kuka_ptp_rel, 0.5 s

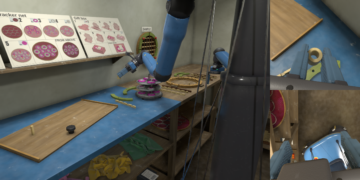R joints -3 24 85 0 -108 28, 572 -187 857, 0 0 -100, -42 -91 0, 94. L joints 15 21 87 -56 -98 -110, 502 520 944, -18 80 -57, 98 18 -5, 26. Torso joints 670. Base. Camera -789 405 1233, 95 1 -30, 0 -100 -1

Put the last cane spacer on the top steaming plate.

L: PTP_REL {A1 -13.54, A2 0.08, A3 3.85, A4 0.04, A5 -3.40, A6 0.22}
L: GRIP(22.0)
